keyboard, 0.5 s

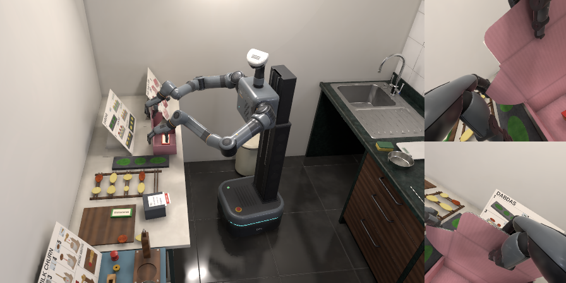R -354 1243 1852, -5 99 -15, -99 -7 -12, 0, tips 16 39 123, 24 53 124, 6 53 124, -13 53 121. L -297 1312 1698, -18 98 -2, 97 18 15, 88, tips 17 6 123, 28 -99 125, 6 -99 124, -17 -99 121. Base. Camera 1475, 2 61 79, 100 -3 0

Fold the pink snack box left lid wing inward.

R> f3 w1 L> d50 f3 w28 k1 j4
